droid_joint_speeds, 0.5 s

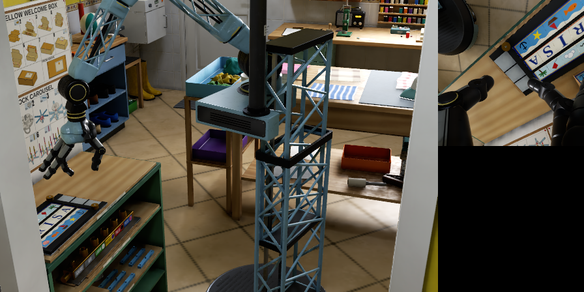R joints -49 43 11 105 -14 34 4, 412 554 168, 0 0 -100, 43 90 0, 59, tips 0 -42 176, 30 123 159, 0 40 178, -30 125 157. Torso joints 687. Base. Camera -979 1643 978, 55 -74 -40, -80 -59 -1

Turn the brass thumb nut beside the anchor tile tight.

done
